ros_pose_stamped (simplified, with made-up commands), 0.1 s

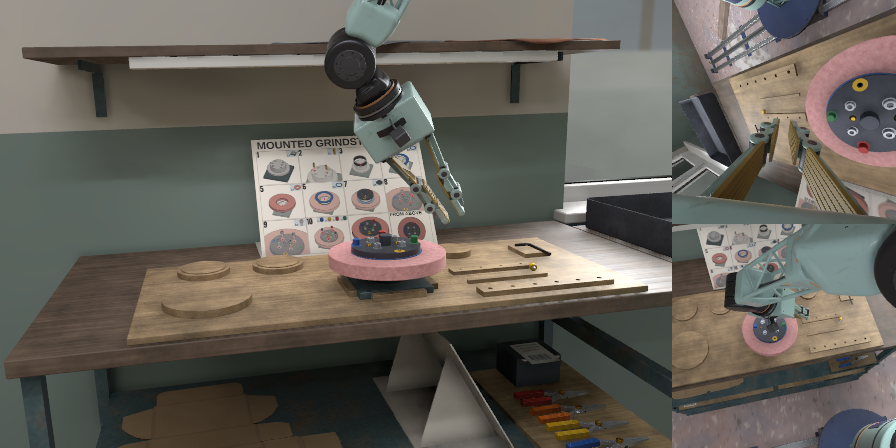R 574 271 158, 13 -58 -81, 40 78 -49, 20. Base. Camera -510 732 381, 95 -21 -21, -23 -97 -3
pose: {position: {x: 0.5741, y: 0.2705, z: 0.1583}, orientation: {x: 0.174, y: 0.934, z: -0.286, w: 0.125}}
gripper: {position: 0.0198}
base: {forward: 0.0000, left: 0.0000, turn_left: 0.000}

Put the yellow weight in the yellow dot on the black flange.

pose: {position: {x: 0.5733, y: 0.2316, z: 0.1579}, orientation: {x: 0.154, y: 0.959, z: -0.232, w: 0.057}}
